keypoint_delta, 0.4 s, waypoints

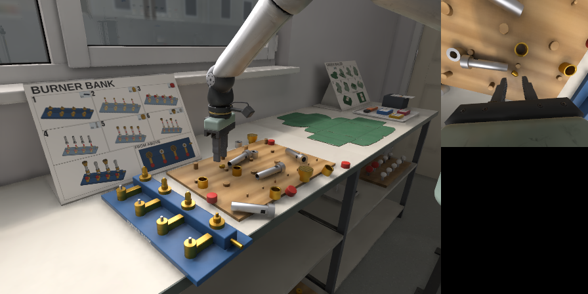R 1 308 731, 0 100 0, -44 0 -90, 32. Base. Camera 358, 0 36 93, 100 -1 0

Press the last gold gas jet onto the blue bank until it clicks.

R500528498499500501500500500 B500500500
